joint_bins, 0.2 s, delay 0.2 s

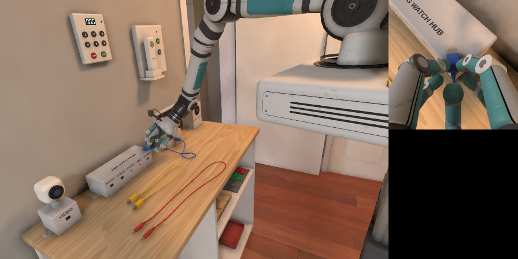R joints 5 75 77 82 43 4, 719 116 80, 32 66 -68, 28 -76 -59, 27, tips 0 -21 147, 19 -6 147, 13 18 147, 13 -17 94, -22 -7 147. Torso joints 868. Base. Camera -38 570 512, 67 -63 -39, -71 -70 -9

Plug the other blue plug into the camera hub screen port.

128 128 128 128 128 128 33 128 128 128 128 128 128 122 121 127 128 128 128 137 131 127 128 128 128 128
